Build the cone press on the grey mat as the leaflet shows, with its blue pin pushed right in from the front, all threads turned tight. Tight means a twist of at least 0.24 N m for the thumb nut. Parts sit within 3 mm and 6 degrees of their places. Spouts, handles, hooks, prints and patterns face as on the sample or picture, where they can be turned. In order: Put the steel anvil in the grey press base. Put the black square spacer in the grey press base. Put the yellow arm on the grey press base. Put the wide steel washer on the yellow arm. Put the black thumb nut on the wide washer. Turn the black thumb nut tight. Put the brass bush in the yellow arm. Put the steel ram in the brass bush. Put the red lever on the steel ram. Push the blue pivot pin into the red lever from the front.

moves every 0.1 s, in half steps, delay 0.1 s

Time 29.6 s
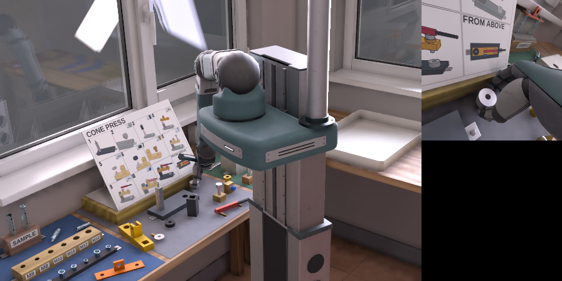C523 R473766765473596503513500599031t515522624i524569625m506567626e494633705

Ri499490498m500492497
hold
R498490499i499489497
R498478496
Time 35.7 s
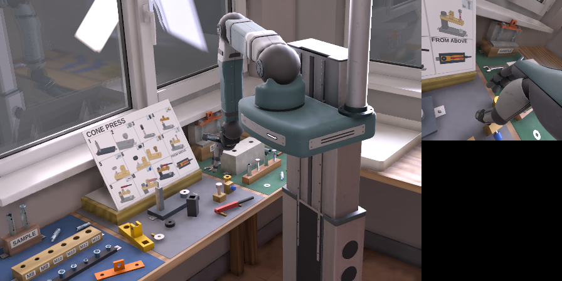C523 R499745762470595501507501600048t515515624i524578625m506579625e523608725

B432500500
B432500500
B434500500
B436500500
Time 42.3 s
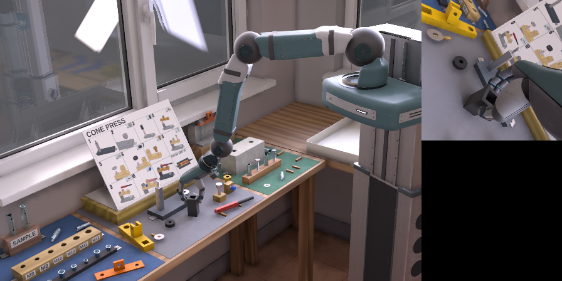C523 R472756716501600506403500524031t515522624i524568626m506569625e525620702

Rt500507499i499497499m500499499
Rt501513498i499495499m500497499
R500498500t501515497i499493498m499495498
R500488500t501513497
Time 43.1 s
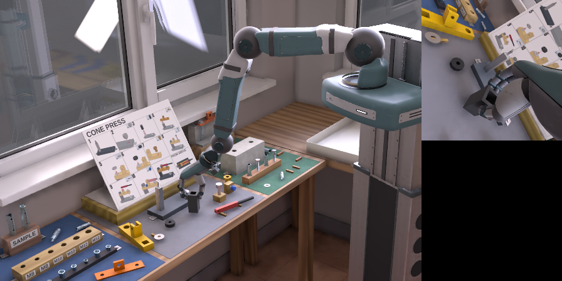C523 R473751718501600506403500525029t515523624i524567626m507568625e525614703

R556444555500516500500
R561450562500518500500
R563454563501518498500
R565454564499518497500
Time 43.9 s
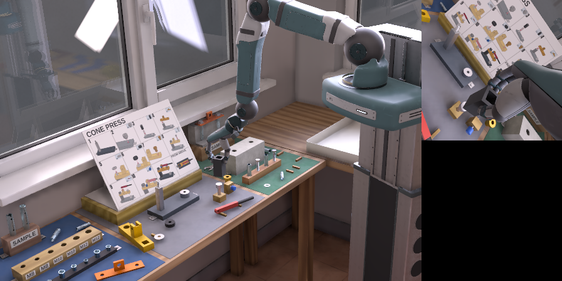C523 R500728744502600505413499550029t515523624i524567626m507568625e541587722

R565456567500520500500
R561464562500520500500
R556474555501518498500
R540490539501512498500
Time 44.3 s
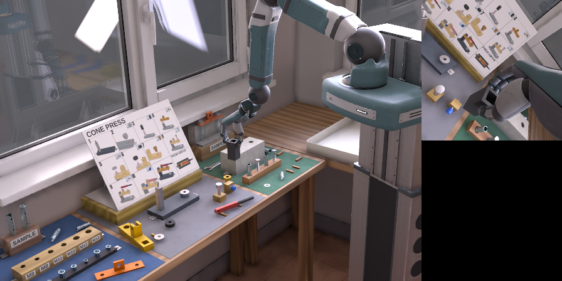C523 R514719757503600504422499563029t515523624i524567626m507568625e550580729

R523504525501506498500t502514497i499492498m499494498
R510508510
hold
R502500501
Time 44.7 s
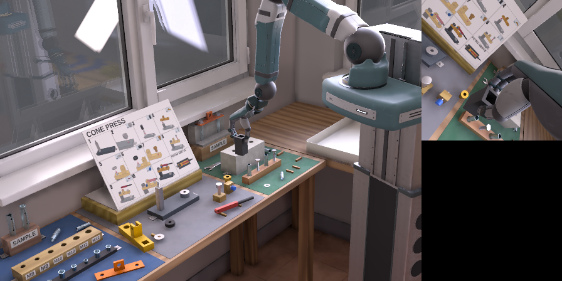C523 R518720761504600505425500566029t515523624i524567626m506568625e552580731

hold
hold
B506500500
B515500500
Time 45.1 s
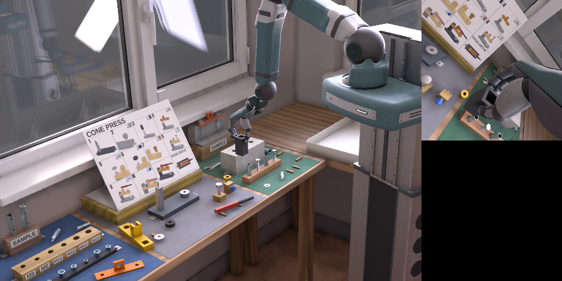C523 R518720761504600505425500566029t515523624i524567626m506568625e551580730

B526500500
B536500500
B545500500
B552500500
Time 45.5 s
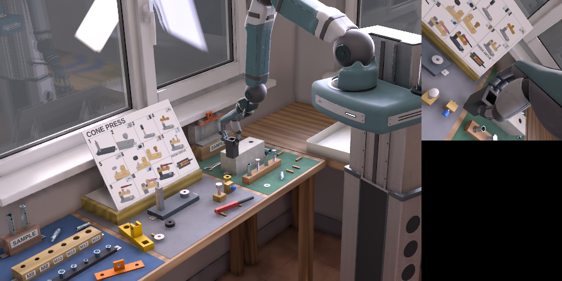C523 R505720754504600505425500566029t515523624i524567626m506568625e538580723

B559500500
B564500500
B566500500
B567500500
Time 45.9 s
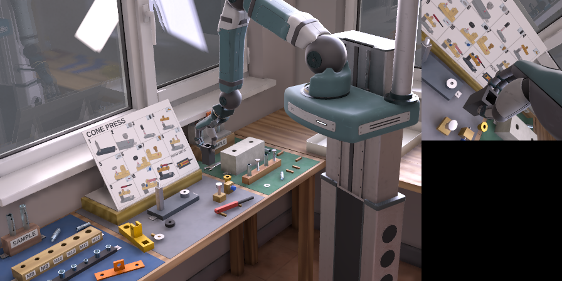C523 R481720740504600505425500566029t515523624i524567626m506568625e515580710

B566500500
B563500501
B559500501
B553500500
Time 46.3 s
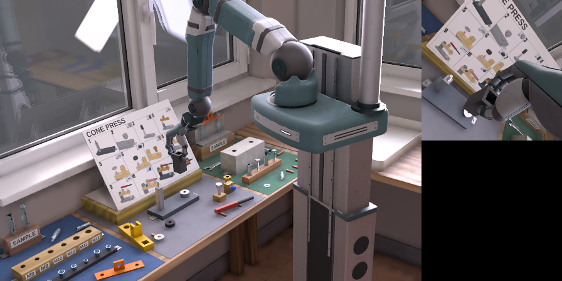C523 R456720727504600505424500565029t515523624i524567626m506568625e490580696

B545500500
B536500500
B527500500
B517500500
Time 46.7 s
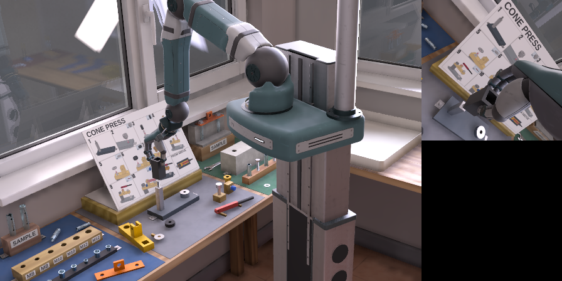C523 R443720719504600505424500566029t515523624i524567626m506568625e478580690

hold
hold
R503498502 B500500500
R505500503500502500500
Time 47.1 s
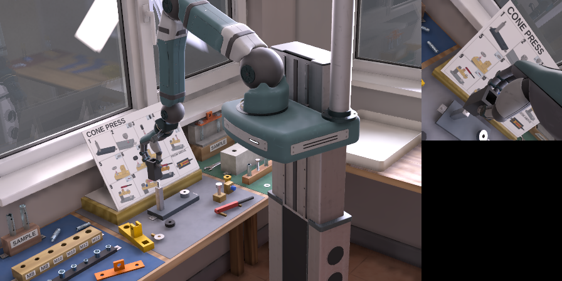C523 R441720718504600505424500566029t515523624i524567626m506568625e474580687

R506502506500504500500
R509502508500504500500
R511502509500504500500
R507508504
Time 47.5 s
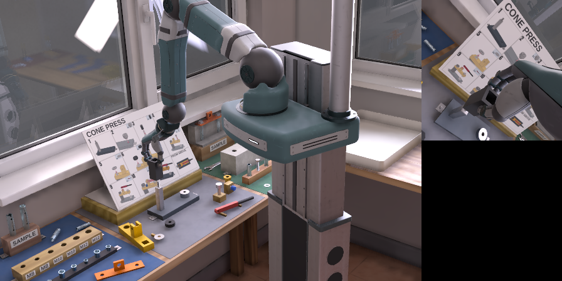C523 R443720719504600504426500568029t515523624i524567626m506568625e475581689

R502516501
R500528500
R500536500
R500532500
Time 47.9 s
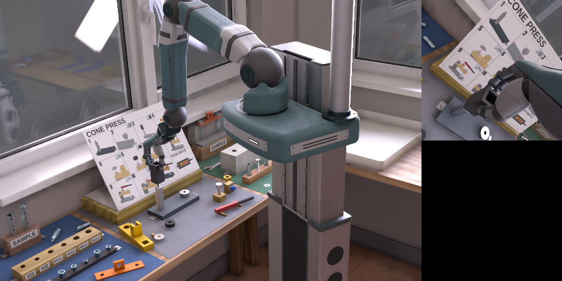C523 R443726720504600504426500568029t515523624i524567626m506568625e474586690

R500522500
R500516500
R500514500
R501520498
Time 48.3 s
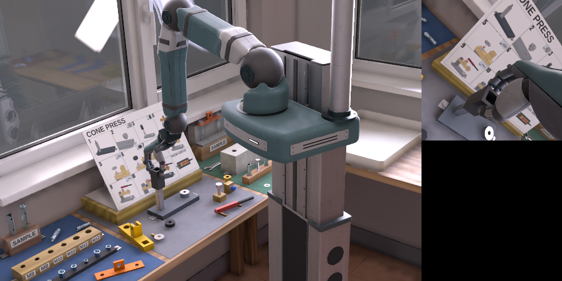C523 R443730720504600504426500568029t515523624i524567626m506568625e473589691

R501530498
R500546500
R500560500
R500566500
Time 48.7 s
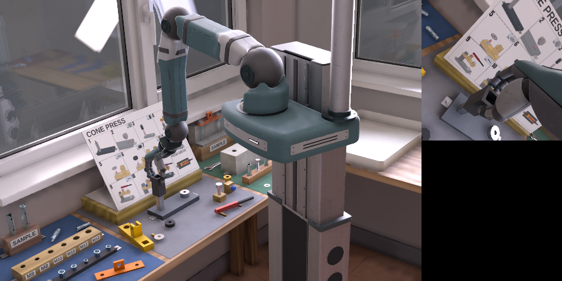C523 R443738720504600504426500568029t515523624i524567626m506568625e472596693

R500564500
R500550500
R500532500
R500514500
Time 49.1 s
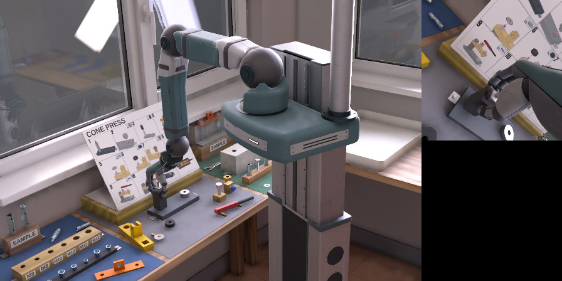C523 R443751720504600504426500568029t515523624i524567626m506568625e470609694

R500504500
hold
hold
Rt502511498i499494499m500496499
Rt501504500i500498500m500499500
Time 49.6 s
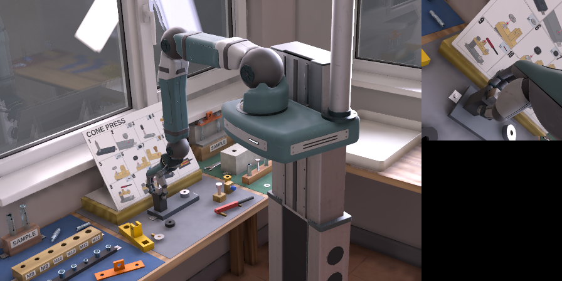C523 R443752720504600504426500568029t516523624i524567626m506568625e470611694

Rt500499500i500501500m500501500
Rt500497500i500503500m500503500
Rt500495500i500505500m500505500
Rt500492499i500510499m500508499
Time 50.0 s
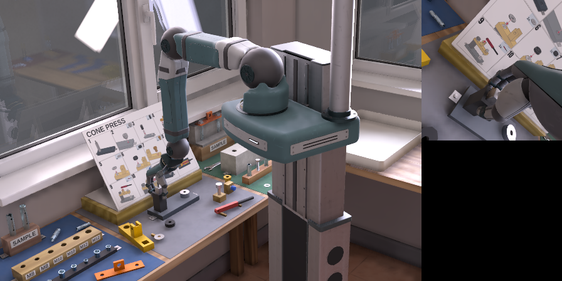C523 R443752720504600504426500568036t516520625i524570626m506571625e470611694

Rt500496500i500508500m500506500
Ri500504500m500504500
hold
Rt500501500
R500498500
R498492499
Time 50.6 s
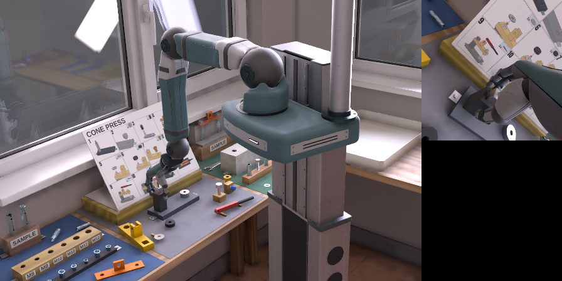C523 R443752720504600504426500568046t516516625i524578626m506577625e470611694

R498482499
R500466500
R500452500
R501446498
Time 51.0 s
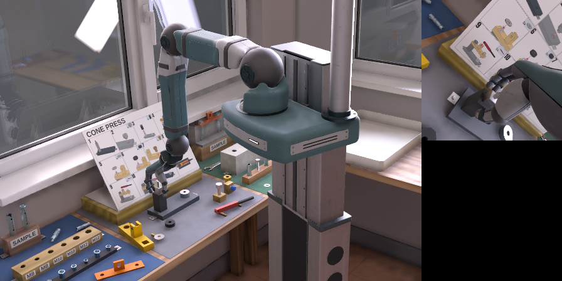C523 R443748720504600504426500568046t515516625i524578626m506577625e470607694

R501448498
R500462500
R500476500
R500490500
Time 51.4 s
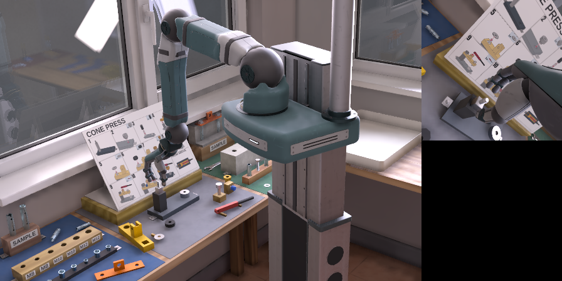C523 R443737719504600504426500568046t515516625i524577626m506577625e472596693

hold
hold
B503500500
B508500500
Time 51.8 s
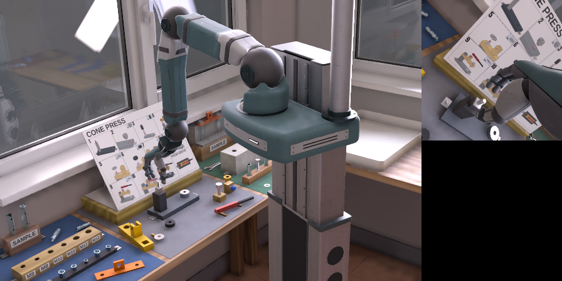C523 R443736720504600504426500568046t515516625i524577626m506577625e472596692

B512500500
R498500499500500500500 B509500500
hold
R503498502
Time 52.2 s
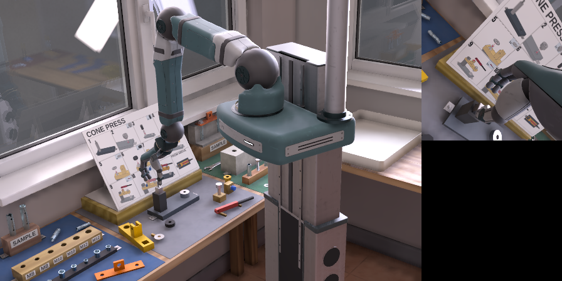C523 R439736717504600504426500568046t515516625i524577626m506577625e468596691

hold
hold
hold
hold
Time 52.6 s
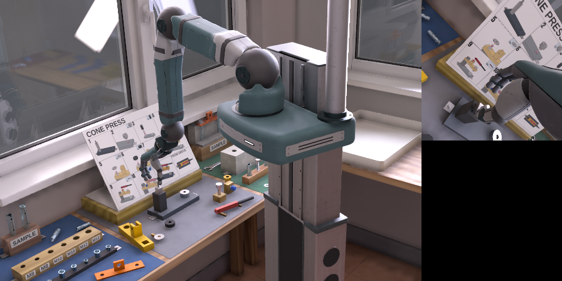C523 R439736718504600504426500568046t515516625i524577626m506577625e469596691

hold
R497502489499502502500t500502500i499497499m500499500
R493506475497504505500t500507499i499495499m500497499
R487512454492508509500t500503500i500497500m500499500
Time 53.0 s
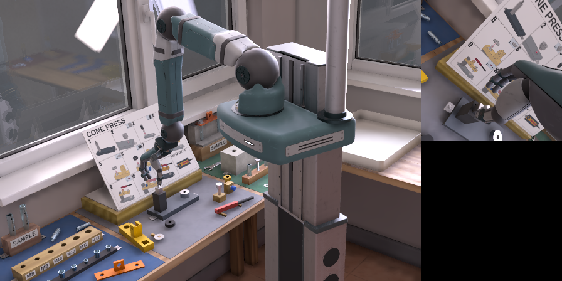C523 R439736716503600504427499568044t516517625i524576625m506577625e468596690

R482516435489510515500t499500500i500501500m500499500
R478520418487512518500
R475522410484512521500i500501500
R475524407482512520500t500499500
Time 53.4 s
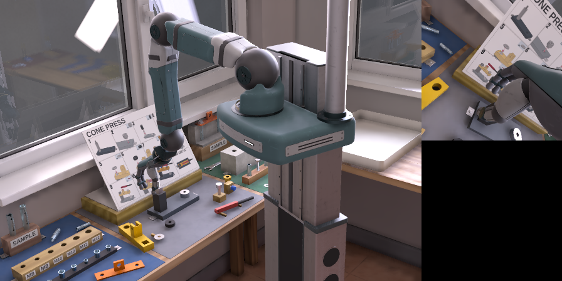C523 R435740701491599495433498574041t515519624i524575625m506575625e460601684

R475526410482510520500
R477526415483508518500
R480526426485508514500
R485526450488504509500
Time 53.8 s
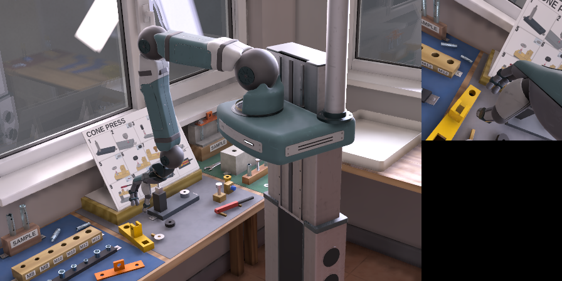C523 R429745682477596484439499579042t515518624i524575625m506575625e452609674

R491520472493502505500
R496512486
hold
hold
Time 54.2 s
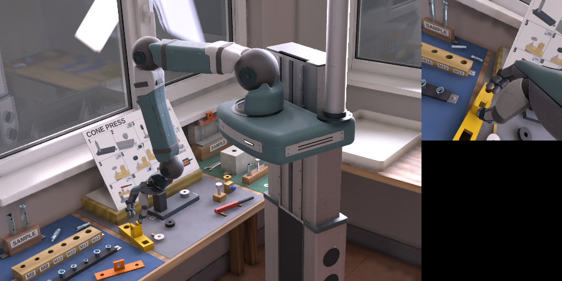C523 R427749677473594480440500580042t515518624i524575625m506575625e451613672

hold
R500508500
R499516502
R500526500
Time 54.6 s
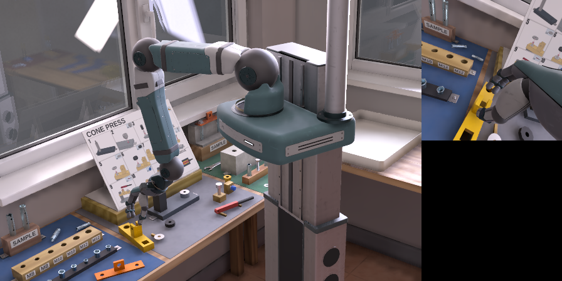C523 R427751677474594480440500580042t515518624i524575625m506575625e451615672

R500534500
R500536500
R499532502
R500524500
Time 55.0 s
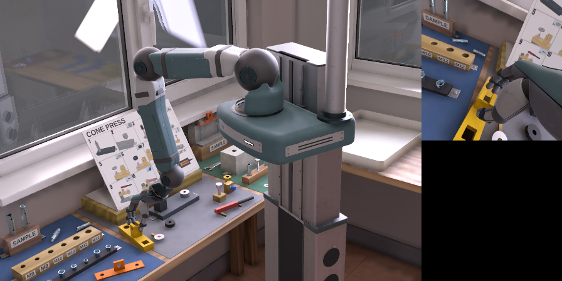C523 R427758677474594480440500580042t515518624i524575625m506575625e451622672

R500518500
R500510500
hold
hold
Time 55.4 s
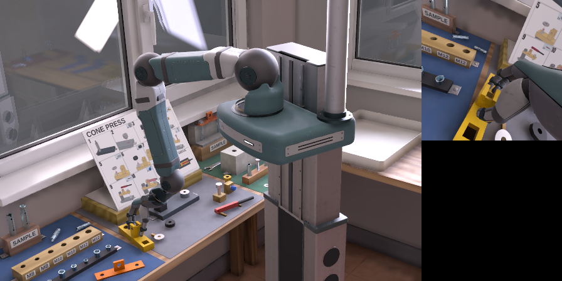C523 R427760677473594480440500580042t515518624i524575625m506575625e451624672

hold
Rt500505500i500495500m500496500
hold
Rt500505500i500495500m500496500
Rt500504500i500495500m500496500
Rt500504500i500495500m500496500
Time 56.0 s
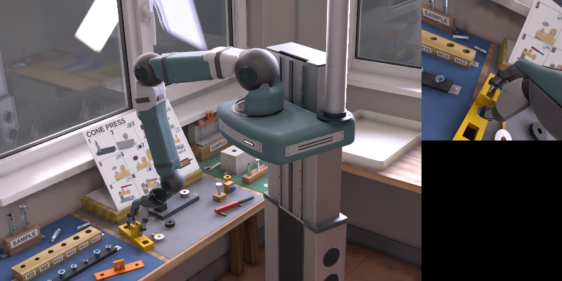C523 R427760677473594480440500580033t515523624i524570625m506571625e451624672

Rt500504500i500495500m500496500
Rt500504500i500495500m500496500
Rt500505500i500499500m500496500
Rt500502500m500496501
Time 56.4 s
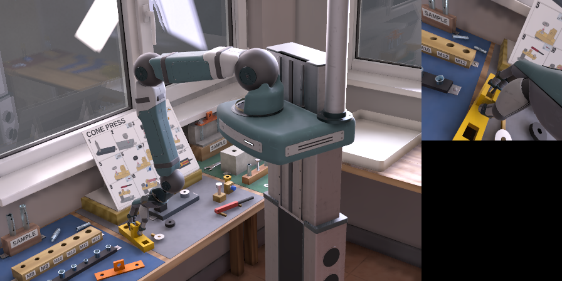C523 R427760677473594480440500580023t515527625i524565626m506566625e451624672

Rt500505499i499496499m500498500
Rt501517495i499489497m500493497
Rt503528489i498484495m499488494
R500494500t503532487i498483494m499486493
R502482501t503532487i497482494m499486494
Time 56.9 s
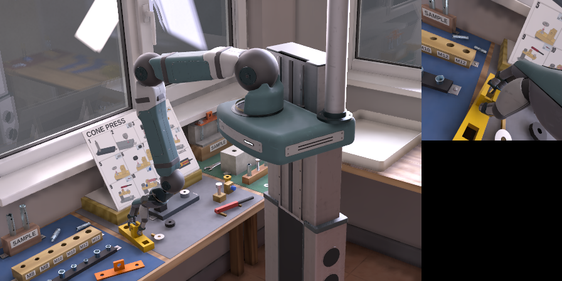C523 R427760677474594480440500580019t515529624i524564625m506564625e451624672

R518468505500504500500
R545460514499510502500t504531487m500485493
R572464523501516503500
R591470531500522500500
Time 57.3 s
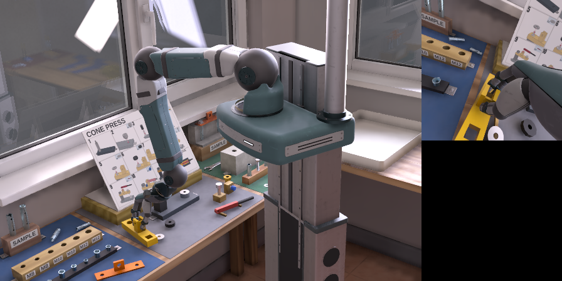C523 R434754679472594481445500583019t514530624i524564626m506564625e454619677

R600480534500524500500
R601486532500526500500
R604488532500530500500
R605488534500532500500
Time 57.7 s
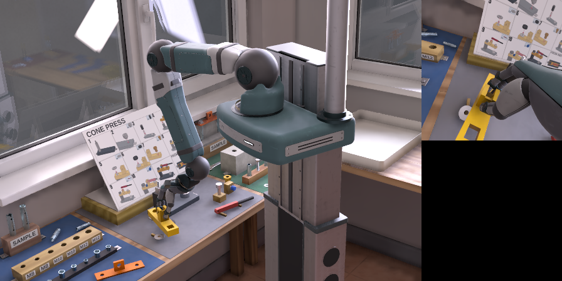C523 R452750685469594486459500591019t514530624i524564626m507564625e461619687

R603488533500532500500
R601488532501534498500
R600490531501536498500
R598490530500536500500
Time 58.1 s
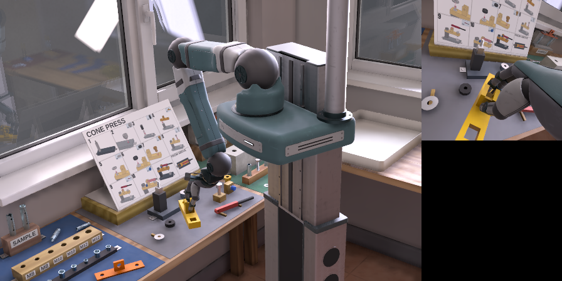C523 R474748692467594494482500598019t514530624i524564626m507564625e477621701

R593492530500536500500
R588496527501534498500
R570502522501526498500
R548508513501518498500t506531487
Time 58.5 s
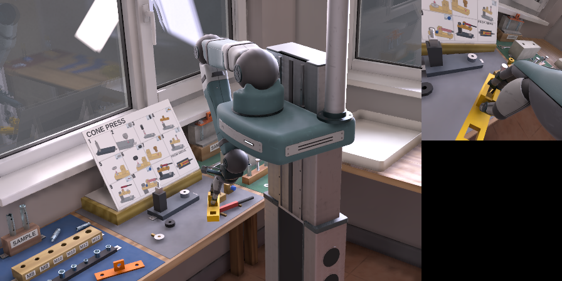C523 R493747698466594503509500600019t514530624i524564626m507564625e497622711

R526508508500510500500
R510504503
hold
hold
